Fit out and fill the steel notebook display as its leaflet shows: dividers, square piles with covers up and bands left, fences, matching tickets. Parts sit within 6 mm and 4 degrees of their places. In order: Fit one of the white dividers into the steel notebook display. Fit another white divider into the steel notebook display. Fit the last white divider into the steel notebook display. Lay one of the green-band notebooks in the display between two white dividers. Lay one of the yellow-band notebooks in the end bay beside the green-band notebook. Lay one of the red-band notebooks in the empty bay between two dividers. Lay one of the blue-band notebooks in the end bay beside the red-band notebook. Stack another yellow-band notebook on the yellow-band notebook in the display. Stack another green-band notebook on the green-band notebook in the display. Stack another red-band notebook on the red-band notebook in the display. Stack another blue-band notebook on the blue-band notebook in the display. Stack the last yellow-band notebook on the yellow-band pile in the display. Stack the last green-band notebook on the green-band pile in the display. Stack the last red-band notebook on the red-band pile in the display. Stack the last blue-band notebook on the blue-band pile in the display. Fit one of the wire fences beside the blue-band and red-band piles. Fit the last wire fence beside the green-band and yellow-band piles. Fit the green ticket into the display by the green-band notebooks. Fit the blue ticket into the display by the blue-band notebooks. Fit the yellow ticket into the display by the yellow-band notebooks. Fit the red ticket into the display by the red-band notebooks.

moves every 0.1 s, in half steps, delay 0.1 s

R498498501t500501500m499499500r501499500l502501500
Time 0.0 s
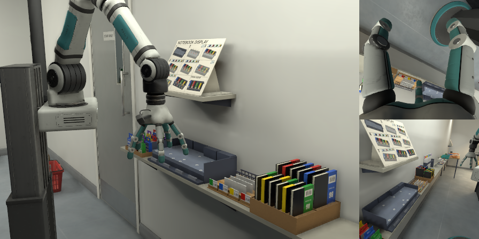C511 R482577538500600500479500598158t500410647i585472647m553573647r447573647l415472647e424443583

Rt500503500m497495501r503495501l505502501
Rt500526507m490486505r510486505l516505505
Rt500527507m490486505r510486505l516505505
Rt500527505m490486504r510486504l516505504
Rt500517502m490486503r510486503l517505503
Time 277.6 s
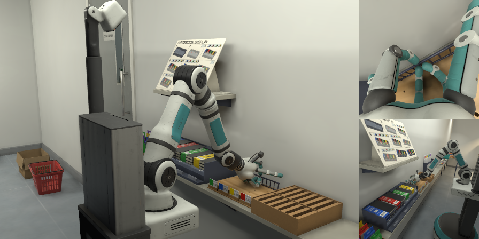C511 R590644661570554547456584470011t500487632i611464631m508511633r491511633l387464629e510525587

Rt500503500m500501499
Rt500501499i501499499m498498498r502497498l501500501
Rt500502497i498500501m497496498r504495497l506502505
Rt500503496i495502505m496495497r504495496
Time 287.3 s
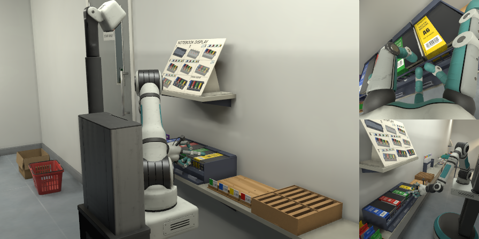C511 R511630702577538551468593479023t500480633i610464632m512516633r489515633l388463630e472530604

R504498501
hold
hold
R499498498
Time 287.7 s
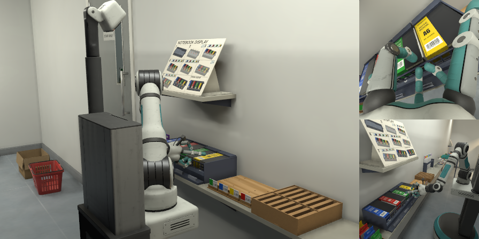C511 R512630703577538551468593480023t500480633i610464632m512516633r489515633l388463630e472530604

hold
R497498497
R487492489
R474486480
R468484476
R471486477
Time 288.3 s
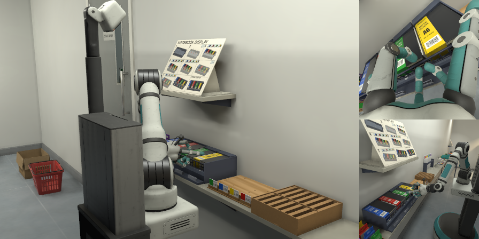C511 R509629701577538551468593480023t500480633i610464632m511516633r489515633l388463630e471529602

R482490486
hold
R501498498
hold
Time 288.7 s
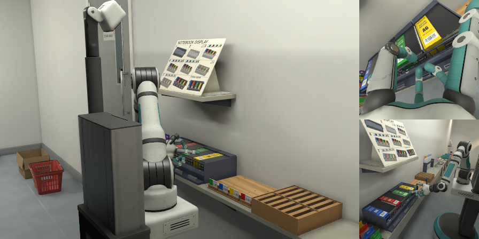C511 R504627698577538551468593480023t500480633i610464632m511516633r489515633l388463630e469527600

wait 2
Rt500494505m501502504r499502504l502501501
Rm503504505r497504505l514505511
Rr497504505
Rt500498502m503504504r497505504l514505510
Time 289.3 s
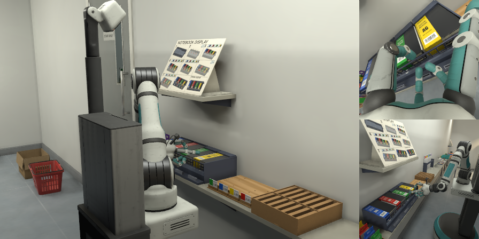C511 R504627698577538551468593480031t500475637i610464632m513519637r487518636l394466635e469527600

Rm503503504r497504504l515505509
Rm503503504r497504504l515505508
Rm503503504r498503504l516505507
Rm502503503r498503503l516505506
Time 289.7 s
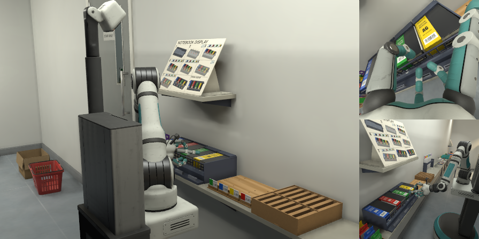C511 R504627698577538551468593480039t500474639i610464632m517522641r483523641l412471646e469527600

Rt500499501m502504503r498503503l516505505
Rt500497503m502504503r497503503l517505504
Rt500492507m502503503r498503503l517505503
Rt500492507l517505502
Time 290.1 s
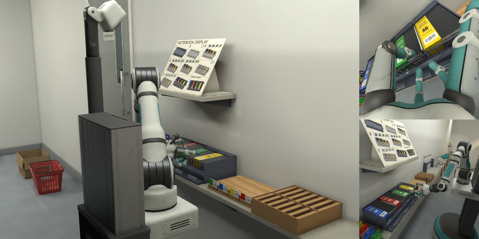C511 R504627698577538551468593480046t500472641i610464632m519527645r481526645l431477652e469527600

Ri505498495l517506501
Ri499500501l517506500
Ri492503507l517506499
Ri486505511l516505498
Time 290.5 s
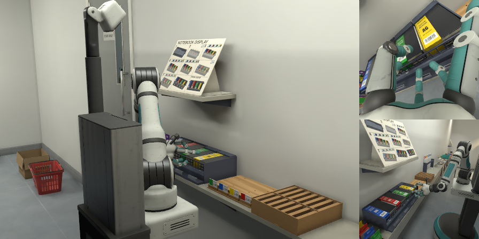C511 R504627698577538551468593480053t500465647i611464631m520528647r480528647l449483653e469527600

Ri486505510l516505497
Ri485505509l516505496
Ri485505508l516505495
Ri484505507l515505494
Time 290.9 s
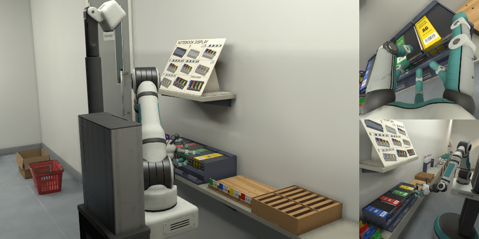C511 R504627698577538551468593480053t500465647i595469643m520528647r480528647l468489650e469527600

Ri484505506l515505494
Ri484505505l514505493
Ri483505504l514504492
Ri483505503l513504491
